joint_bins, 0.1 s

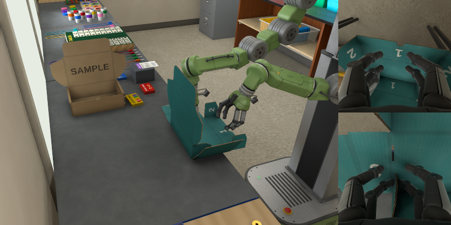R joints -8 21 38 34 35 -109 -47, 620 -125 778, 6 0 -100, 0 100 0, 46, tips 17 -31 145, 18 31 145, -18 7 142, -18 -6 141. L joints -29 -25 61 69 27 -99 -28, 490 -13 809, 38 -15 -91, -3 98 -17, 52, tips 19 34 147, 18 -34 147, -18 -34 147, -18 35 147. Torso joints 671. Base. Camera 1080 884 1534, -29 -79 -55, -94 35 0

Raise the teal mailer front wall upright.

128 128 128 128 128 128 128 94 129 128 129 128 126 129 128 128 128 128 128 128 116 118 119 140 104 155 141 104 128 128 128 128 128 128 128 128 128 128 128 128 128 128 128 128
